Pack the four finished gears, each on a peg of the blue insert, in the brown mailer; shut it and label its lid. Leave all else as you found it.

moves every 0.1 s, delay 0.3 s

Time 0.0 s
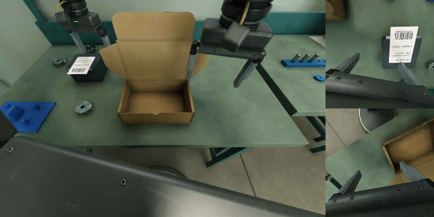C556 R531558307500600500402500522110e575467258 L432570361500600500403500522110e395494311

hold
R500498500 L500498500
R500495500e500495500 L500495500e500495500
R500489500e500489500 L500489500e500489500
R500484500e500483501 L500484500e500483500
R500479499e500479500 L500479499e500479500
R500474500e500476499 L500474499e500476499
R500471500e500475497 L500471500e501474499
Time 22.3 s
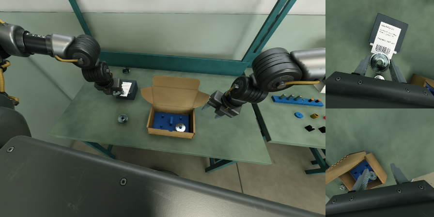C556 R556621323481596522583528452061e620531292 L437626356497593536600503501054e383537325

R547487518495515513500 L555504470500494500500e598480519
R545488518495514513500 L556506476502494500500e599486512
R542487519494514514500 L556506482503494500500e595495502
R541486520494514514500 L558508486504494499500e594495492
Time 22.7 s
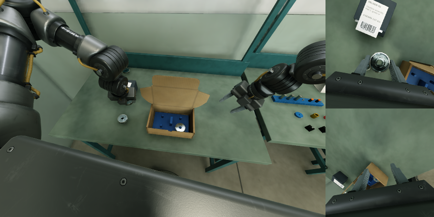C556 R575616330467593519566537434061e638535275 L455626342494593535600504507054e410528336

R539487520494515513500 L557509492505494499500e584497487
R538487520495515513500 L555509497506494499500e572504485
R536487520495514513500 L548508500506495499500e556510486
R533487520495513513500 L538506501505496499500
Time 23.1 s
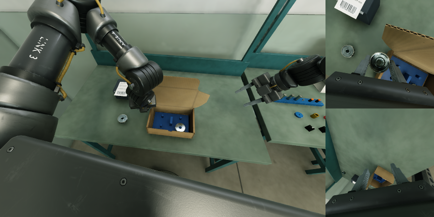C556 R591611337455587520545541421061e644537266 L477629335491592539599503515054e447524338

R527489518495512511500 L525504502504498499500
R521491514496510508500 L511502501502499499500
R513493510498506505500
R506496505499503503500
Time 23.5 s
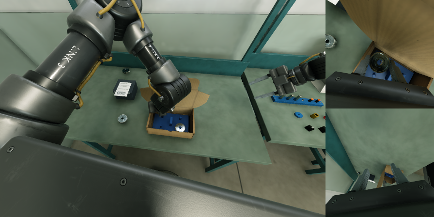C556 R605606345444579523522541412061e645539265 L494633335489589545598501522054e471527333

hold
hold
hold
hold
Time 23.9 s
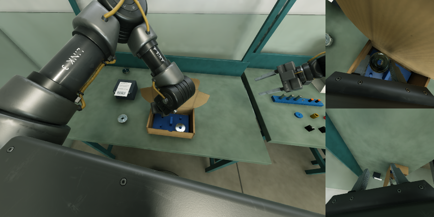C556 R610604348440576525512539409061e645540266 L496633335489588545597500522054e474528332

L500499500
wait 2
L502508501
L505518501
L504526501
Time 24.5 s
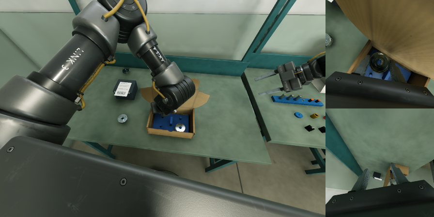C556 R610604348440576525512540409061e645540266 L496633336489588545597501522054e474528332

L502526500
L500520500
L499514499
L500510499501500499500
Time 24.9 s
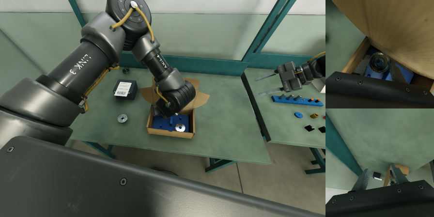C556 R610604348440576525512540409061e644540266 L498641336489588545597501522054e476536333

L500510499
L500513500
L500514500
L500511499
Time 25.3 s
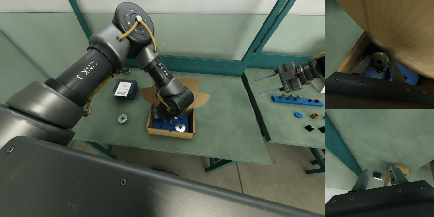C556 R610604348440576525512540409061e645540266 L498646336489588546597500522054e477540333

hold
hold
hold
hold
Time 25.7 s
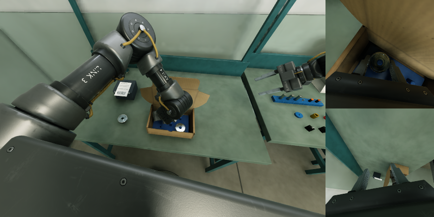C556 R610604348440576525512540409061e644540266 L498651336490588546597500522054e477545333

L499500500499499500510
L499500501499499500507
hold
L500498500
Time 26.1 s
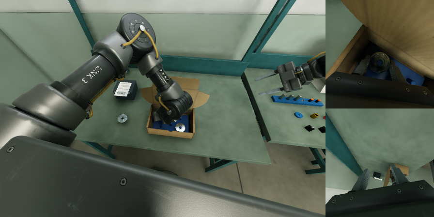C556 R610604348440576525512540409061e644540266 L498651336489588546597500523054e477545334

L500496499
L500492499e502490498
L499482498
L498471497500500501514
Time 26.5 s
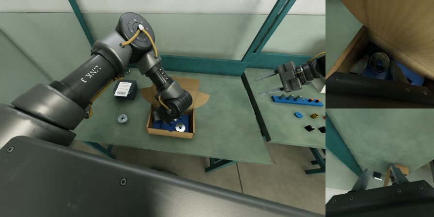C556 R610604348440576525512540409061e645540266 L498650336489589545597500523061e477544334

L492459496
L483453496499501501500
L466458498497501501500
L451472501495501501500e450468508
